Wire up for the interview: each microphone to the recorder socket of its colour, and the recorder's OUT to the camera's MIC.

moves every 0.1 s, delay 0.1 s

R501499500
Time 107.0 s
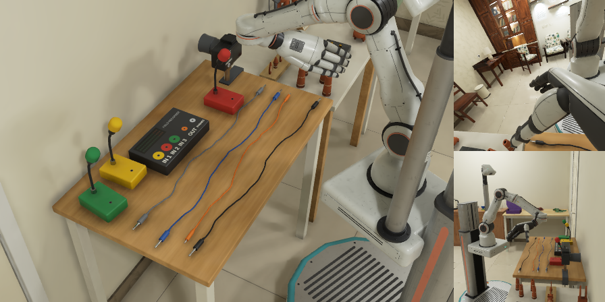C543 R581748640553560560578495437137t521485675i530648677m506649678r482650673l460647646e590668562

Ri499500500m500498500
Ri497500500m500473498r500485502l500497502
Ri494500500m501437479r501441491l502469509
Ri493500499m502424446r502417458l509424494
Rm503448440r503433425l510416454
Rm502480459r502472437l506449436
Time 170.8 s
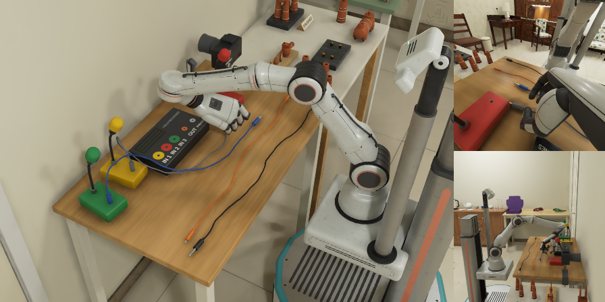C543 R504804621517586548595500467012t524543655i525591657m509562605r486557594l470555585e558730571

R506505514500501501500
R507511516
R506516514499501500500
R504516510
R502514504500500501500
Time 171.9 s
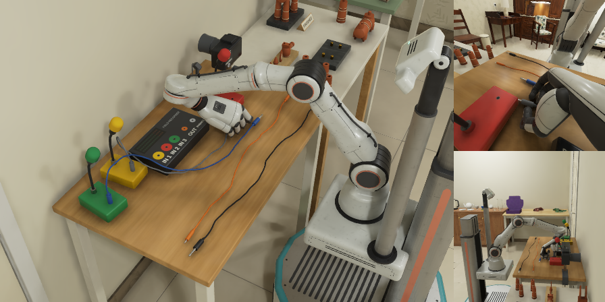C543 R506813628516587547594501466012t525543654i525590656m509562605r486557594l470555585e557731574

R501503500t500506498i500493498m500500495r500500496l501501496
Rt500510497i501490497r500500496
Rt500510497i501491497m500500495r500500496l501501496
R501497500t500508498i501492497m500500496r500500496
R501493500t500507499i501493498m500500496r500501496l501501497
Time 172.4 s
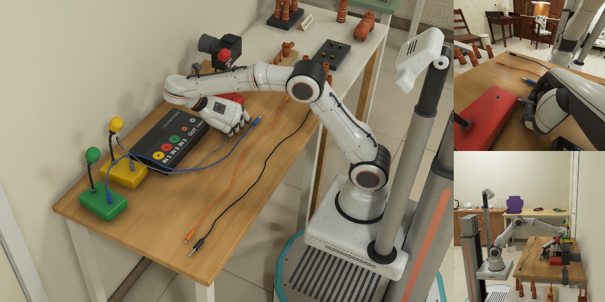C543 R506814628517587547594501466000t525551651i526582654m509562598r486557588l470557579e557731575

R501489500m500500496r500501496l500501497
R501486501t500503500i500496500m500500496r499501496l500501497
R501485500t500502500i500498500m500500496r499501496l500501497
R501485500t500502499m500501496r499501497l500501497
R501487500t501505498i501495498r500502497
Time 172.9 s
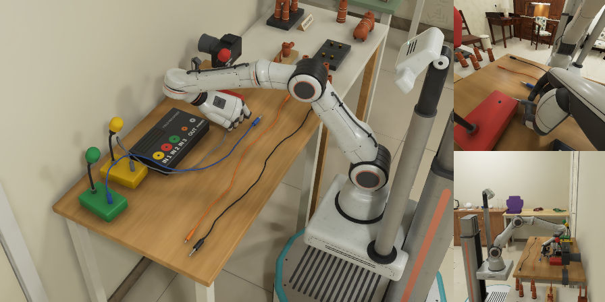C543 R506808628516587547594501466000t525551654i526582656m509562591r486558582l469559574e558730574

R501490501m500502498l500501498
R501495501r500502499
hold
hold
R500496498498501503500
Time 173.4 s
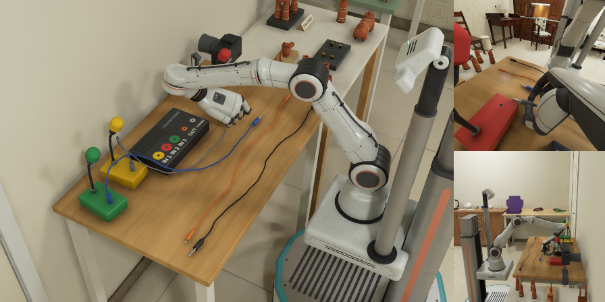C543 R506804629517587547594501466000t525552653i526581656m509564589r486561579l469560572e559730574

R499491495495502506500
R497486491492503510500i501495498
R493484485489504513500
R489482478487505516500
R486482473485505517500t501507498i501493497
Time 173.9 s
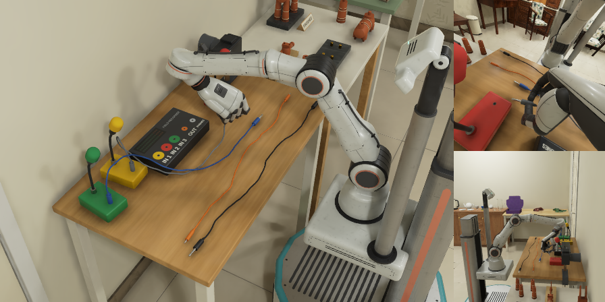C543 R503799622503594534591511460000t525552653i526581656m509564589r486561580l469560572e564727574

R484482469485505517500t501508497i501492496
R481482467484505516500t501509496i501491496
R478482467484505516500t501510495i502490495
R475482467483505516500t501511495i502489495
R472482468482504516500
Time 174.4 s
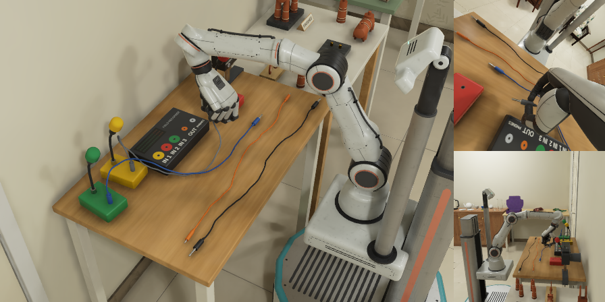C543 R490790604476597508580524446000t525552654i526581656m509564589r486561580l469560572e571722573

R469484470482504515500t502512495
R465486471481504514500
R462488473480503513500
R460490475479503512500
R460494478479503512500
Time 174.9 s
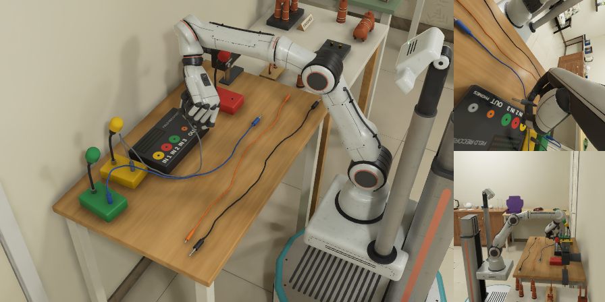C543 R469781586454586479570521432000t525552654i526581656m509564589r486561580l469560572e568724576

R460498480479503512500
R463502482479502511500
R469507486480502510500
R476511490481502509500
R484511495485502508500
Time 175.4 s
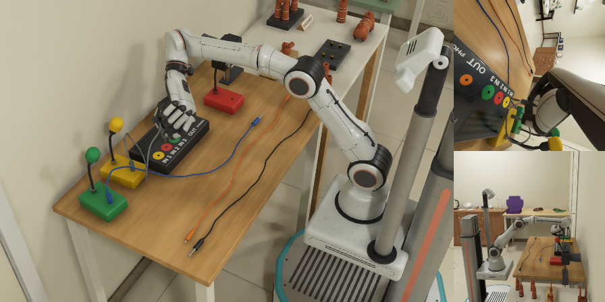C543 R448781575439564454564506424000t525552654i526581656m509564589r486561580l469560572e557734583

R492509498490501505500
R498504499495500503500
Rt502510495i502490495
R501500500500501501500t501506497i501494497r499501499
Rt501505498i501495498
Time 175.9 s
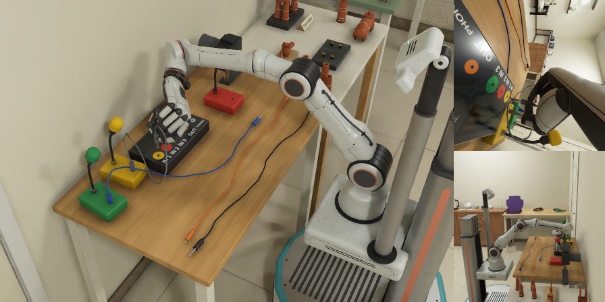C543 R444784574435554447563500423000t525552654i526581656m509564589r486561579l469560572e555737585

hold
hold
hold
R502499500
R502499499
hold
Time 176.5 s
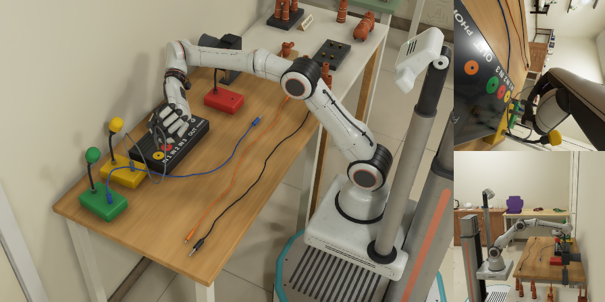C543 R445784574434554447563500422000t525552654i526581656m509564589r485561579l469560572e555736585

hold
hold
R503505501498499500500
R505510502496500501500
R504510501496500501500i501494497
R502504499497500501500i501495497
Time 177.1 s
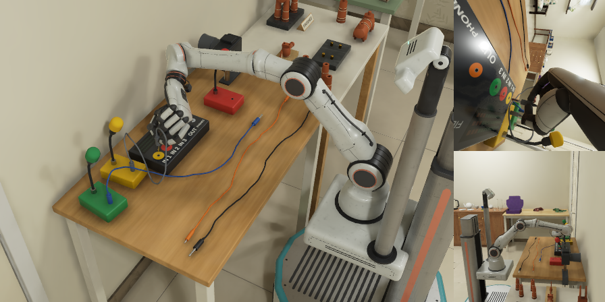C543 R445787574434552445563498422000t525552654i526581656m509564589r485561579l469560572e555737586

R500503497
R500502497t500506498
R500501496
R500501497
R500501498
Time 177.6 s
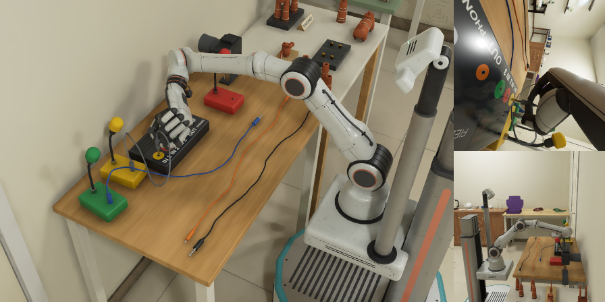C543 R445789572434550444563497423000t525552654i526581656m509564589r485561579l469560572e555737586

R501502499
R501502501
R501502501
R501501501
hold
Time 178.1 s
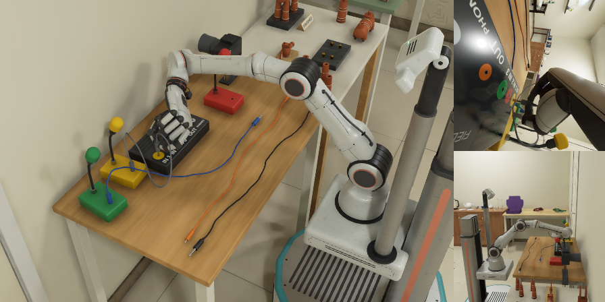C543 R445790572434550444563497423000t524552654i526581656m509564589r485561579l469560572e555737586

hold
hold
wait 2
R501502501t501507497i501493497m500500501r500500501l501499501
R501504501t502511495i502490495
R501507501t502512495i502489495
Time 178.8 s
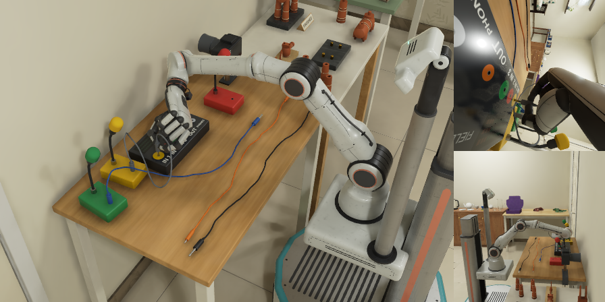C543 R445791572434550444563497423000t524552654i526581656m509564589r485561580l469559572e555737586

R501510501r500500499
R501514501499500499500t502514494i502486493
R502514500497500498500t503517492i503483491m500500499
R502516500498500497500t504519490i504481489
R501518500498500497500t506521489i505479488
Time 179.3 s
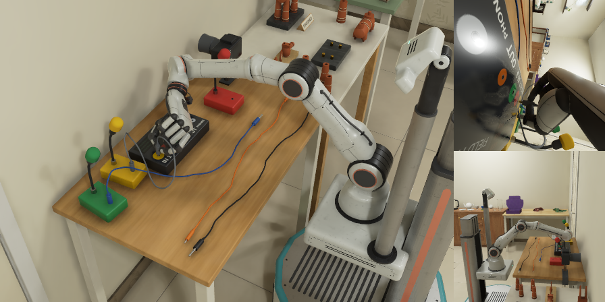C543 R445795572434549443563494423000t521553654i526581657m509564589r486561580l469559572e554739587

R502514499t506524487i505476485
Rt507525486i506475484
hold
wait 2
R501501499502500502500
R501498499504500503500
